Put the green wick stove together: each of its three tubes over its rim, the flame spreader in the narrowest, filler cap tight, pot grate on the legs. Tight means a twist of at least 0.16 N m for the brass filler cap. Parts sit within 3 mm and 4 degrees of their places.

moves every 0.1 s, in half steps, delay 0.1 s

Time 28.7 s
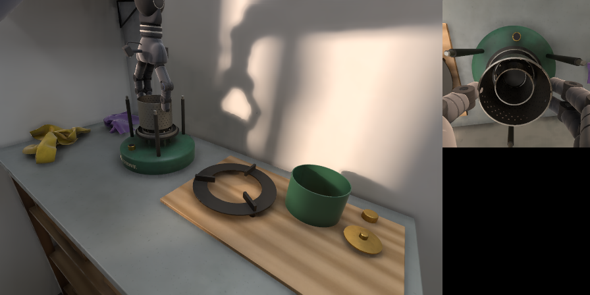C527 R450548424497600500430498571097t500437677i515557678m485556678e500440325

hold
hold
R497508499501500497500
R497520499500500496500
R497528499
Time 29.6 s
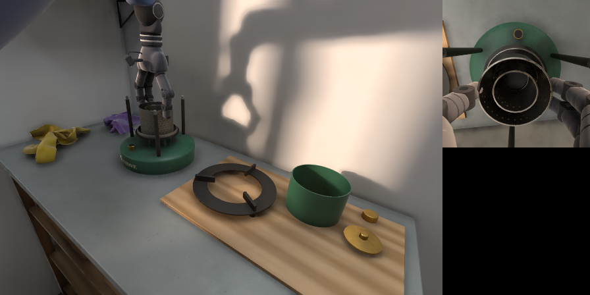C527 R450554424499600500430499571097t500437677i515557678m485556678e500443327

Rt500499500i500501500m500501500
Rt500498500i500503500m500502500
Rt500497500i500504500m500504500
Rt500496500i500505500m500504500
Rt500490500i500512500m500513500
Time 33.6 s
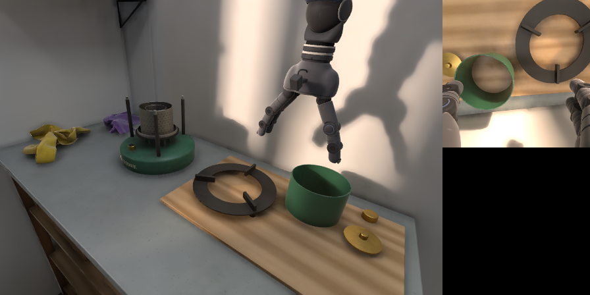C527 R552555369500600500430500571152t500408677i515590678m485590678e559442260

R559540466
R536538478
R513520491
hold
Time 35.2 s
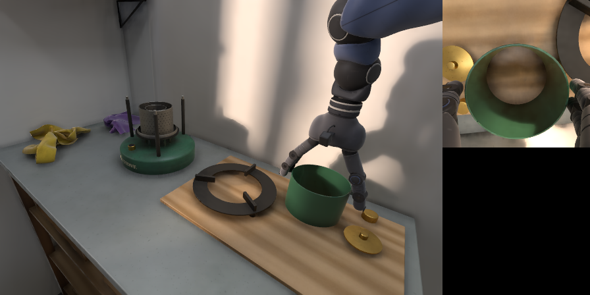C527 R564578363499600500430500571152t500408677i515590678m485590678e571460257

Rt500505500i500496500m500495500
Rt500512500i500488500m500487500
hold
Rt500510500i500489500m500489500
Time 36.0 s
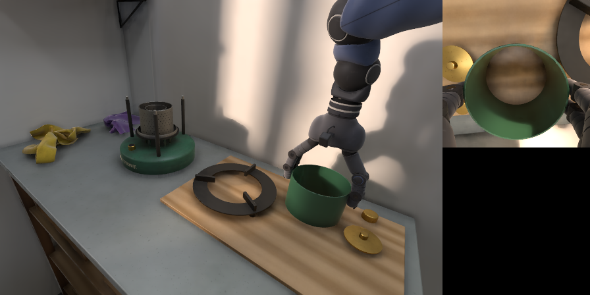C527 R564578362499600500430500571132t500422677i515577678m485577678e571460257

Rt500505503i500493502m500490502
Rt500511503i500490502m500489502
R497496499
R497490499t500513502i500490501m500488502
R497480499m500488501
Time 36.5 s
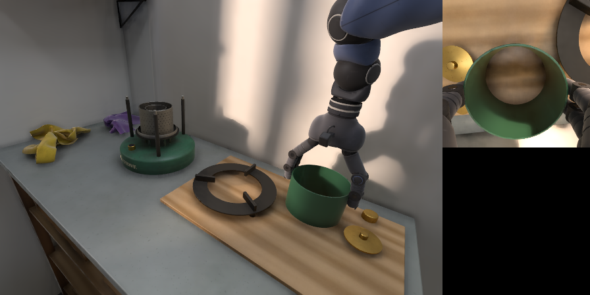C527 R564577362499600500430500571130t500421678i515574679m485574678e571460257

R497466499
R496458500i500489501m500487501
R496456500
R497460499
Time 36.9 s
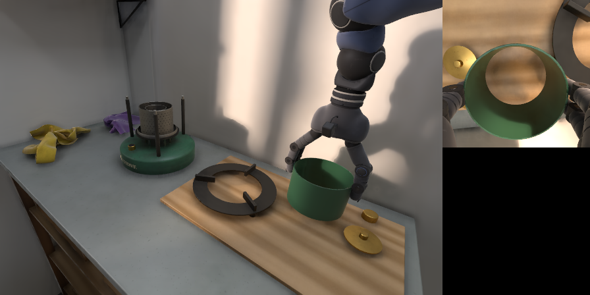C527 R564570362499600500430499571130t500421678i515574678m485574678e570457256

R497474499
hold
hold
R480480509e491488512
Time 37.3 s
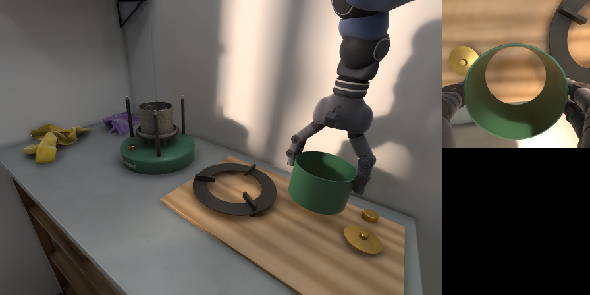C527 R564567362499600500430499571130t500421677i515574678m485574678e569456256

R460462519
R438442532
R426434536
R418430542e461464542
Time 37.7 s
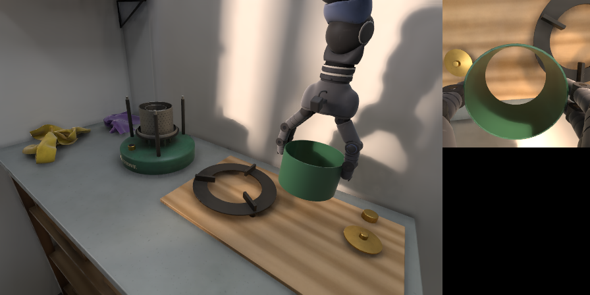C527 R553558368500600500430500571130t500421677i515574678m485574678e564450261

R417436543e457464546
R413438545e453462548
R413440545e438448545
R410444545e435448544
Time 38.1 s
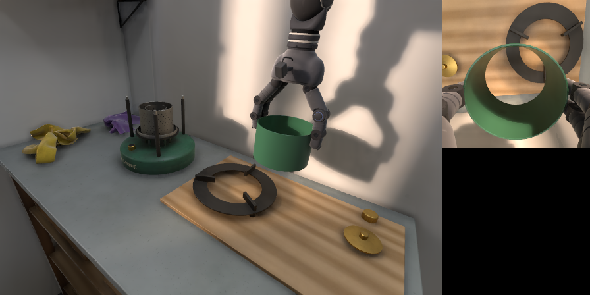C527 R536545378500600500430500572130t500421677i515574678m485574678e553440270

R409448545e444462547
R409450545e453476551
R408454548e451482552
R406458549e449484553
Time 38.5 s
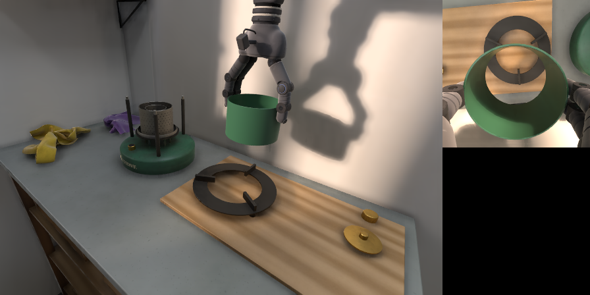C527 R518535388500600500430500572130t500421677i515574678m485574678e541433280

R404460550e434472550
R403464548e423464547
R402468549e427474549
R402472549e438490552
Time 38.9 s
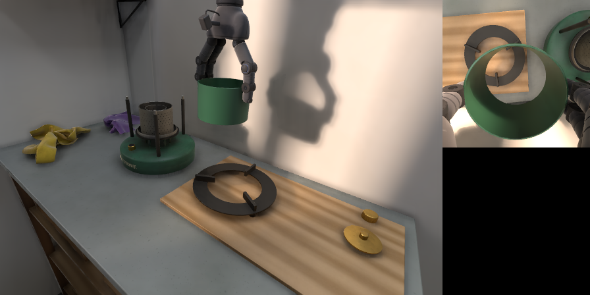C527 R498528398500600500430500572130t500421677i515574678m485574678e525426291

R403476551e441498555
R403480551e439502556
R400484550e436504558
R398488551e434508559
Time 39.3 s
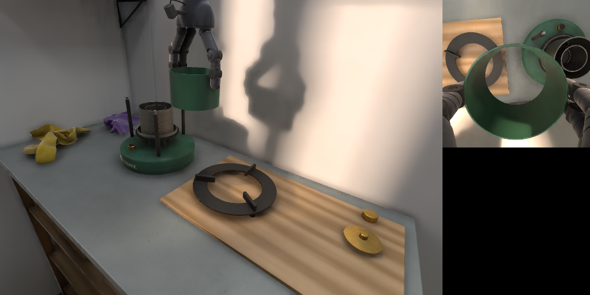C527 R478524409500600500430500572130t500421677i515574678m485574678e511425302

R398490551e432510560
R400496550e431514558
R403500548e432518555
R422502541e443518545
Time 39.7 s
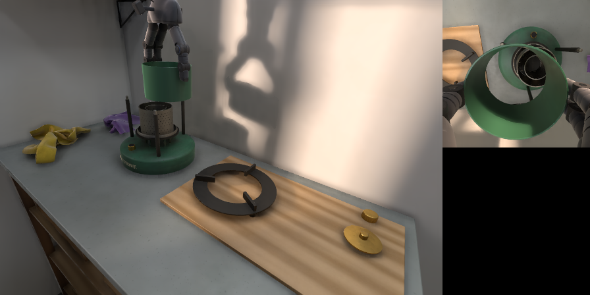C527 R458524420500600500430500571130t500421677i515574678m485574678e496427314

R443500529e459514534
R469498515e482510517
Re497506506
hold
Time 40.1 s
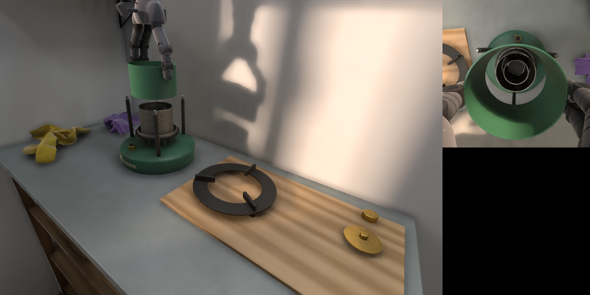C527 R450524424500600500430500572130t500421677i515574678m485574678e490428318

hold
R496516497
R495538498501500502500
R497558499
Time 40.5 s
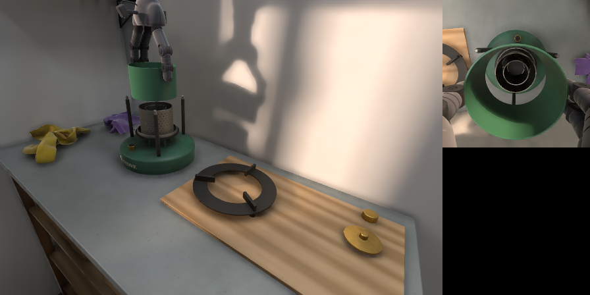C527 R450528424499600500430499571130t500421677i515574678m485574678e492430319

R499568498e530536522
R499572498e526538522
R496568497e526538522
R496556497e520534521
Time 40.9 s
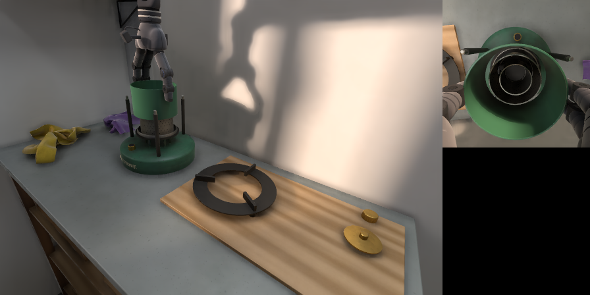C527 R450543424499600500430499572130t500421677i515574678m485574678e498437323

R497542499e515526515
R497522499e508516510
hold
hold
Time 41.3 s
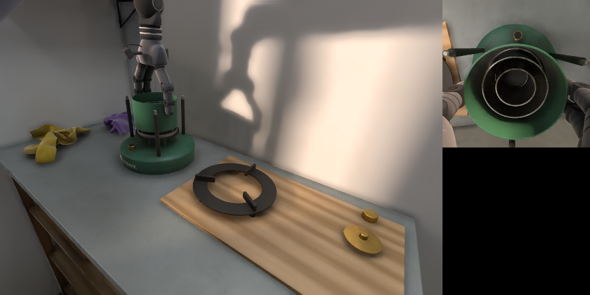C527 R450549424499600500430499572130t500421677i515574678m485574678e500440325

hold
R497508499
R498520501
R498526501
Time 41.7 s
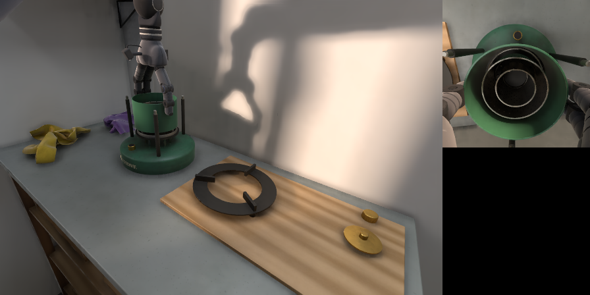C527 R450552424499600500430499572130t500421677i515574678m485574678e500442326

R497522499
R496512497
hold
hold
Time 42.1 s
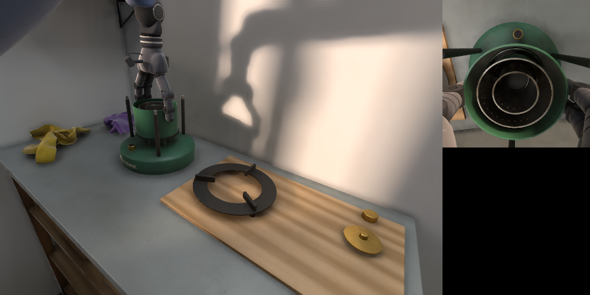C527 R450555424499600500430499572130t500421677i515574678m485574678e501443327

R499500498t500510502
Rt500506502i500494502m500492502
Rt500499502i500499502m500498503
Rt500495502i500511501m500511502
R497500499t500491500i500510500m500515500
Ri500514498
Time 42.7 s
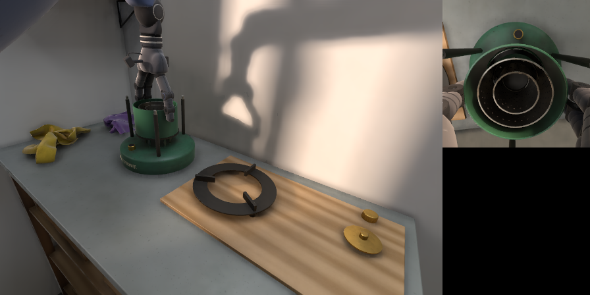C527 R450555424499600500430499572141t500417679i515580680m485580680e501443327

Rm500507498
Rt500496499
Rt500497499
R497494499
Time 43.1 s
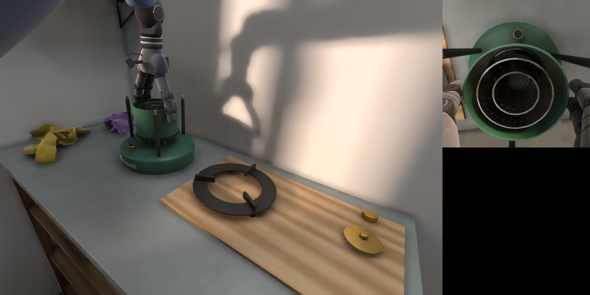C527 R450555424499600500430499572152t500409677i515590678m485590678e502443327

R497480499
R499460498
R504440495e483470482
R514430488
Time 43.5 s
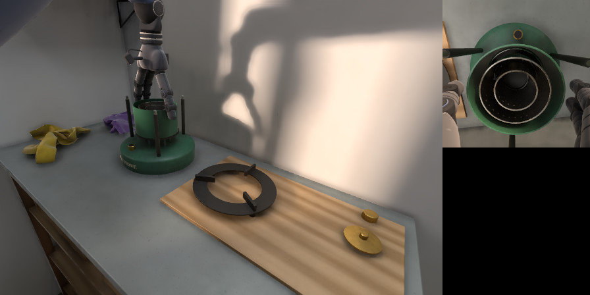C527 R450550424499600500430499571152t500408677i515591678m485590678e500440324

R537436473
R563452456
R580474447
R588490440e565486444
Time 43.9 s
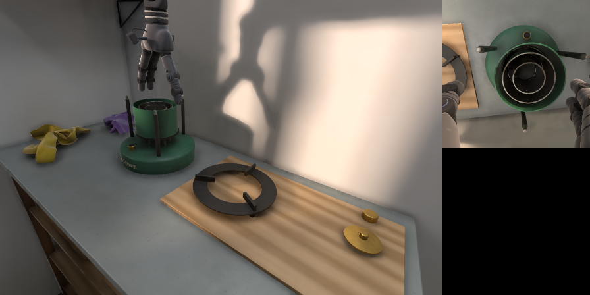C527 R460538418499600501430498572152t500408677i515591678m485591678e509434314

R589500438e565488444
R587504439t500504500i500495500m500495500e565494444
R585512440499502498500t500512500i500487500m500487500
R588516440m500488500
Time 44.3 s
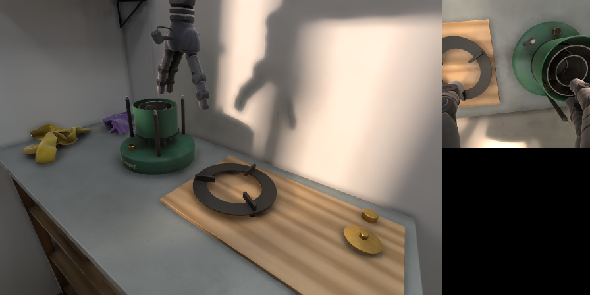C527 R479539405498600501430498572152t500411677i515588678m485587678e523432300

R588516440t500510500i500489500m500489500e562508446
R586518441t500508500i500488500m500488500e556508444
R584522440t500506500i500488500m500488500e556510444
R585524440499500498500t500506500i500488500m500488500
